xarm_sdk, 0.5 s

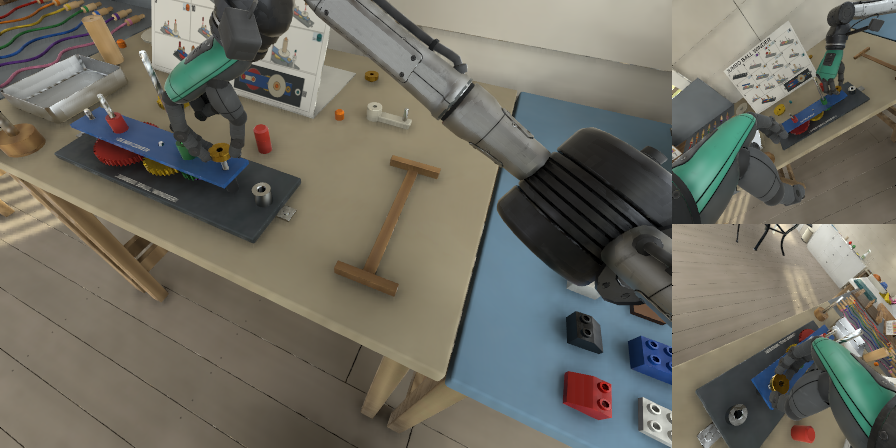R 552 154 87, -1 0 -100, 1 100 0, 22, tips 16 27 124, 24 64 125, 6 65 125, -10 42 57, -22 41 52. L 421 444 304, -5 -8 -100, -90 44 0, 70, tips 15 -4 124, 24 -89 125, 6 -89 125, -10 -40 66, -22 -39 59. Base. Head 0 34. Camera 219 0 355, 61 0 -79, 0 -100 0
right.set_servo_cartesian([551.5, 154.4, 86.9, -179.9, -0.7, 179.3])
right.set_gripper_position(194)
right.move_thumb(16.0, 27.3, 124.3)
right.move_index(23.9, 63.8, 125.2)
right.move_middle(5.9, 64.6, 125.0)
right.move_ring(-10.2, 42.5, 57.1)
right.move_little(-21.9, 41.2, 52.0)
left.set_servo_cartesian([421.0, 443.5, 303.9, 179.7, -5.5, -115.9])
left.set_gripper_position(617)
left.move_thumb(15.1, -4.4, 124.3)
left.move_index(23.6, -88.9, 125.5)
left.move_middle(6.1, -89.4, 124.8)
left.move_ring(-10.1, -40.2, 65.9)
left.move_little(-21.8, -39.5, 59.1)
base.move(0.0, 0.0, 0.0)
head.move(0.0, 34.4)

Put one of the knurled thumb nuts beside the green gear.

right.set_servo_cartesian([550.6, 153.9, 84.5, -179.9, -0.8, 179.4])
right.set_gripper_position(61)
right.move_thumb(17.6, 39.7, 121.3)
right.move_index(23.1, 58.2, 124.0)
right.move_middle(5.7, 58.2, 122.5)
right.move_ring(-10.3, 42.6, 56.8)
right.move_little(-21.8, 41.2, 51.5)
left.set_servo_cartesian([420.9, 443.5, 303.9, 179.7, -5.5, -115.9])
left.set_gripper_position(619)
left.move_thumb(15.2, -4.5, 124.4)
left.move_index(23.5, -89.0, 125.5)
left.move_middle(6.1, -89.7, 124.8)
left.move_ring(-10.2, -40.3, 65.7)
left.move_little(-21.1, -39.6, 58.6)
base.move(0.1, -0.1, 0.0)
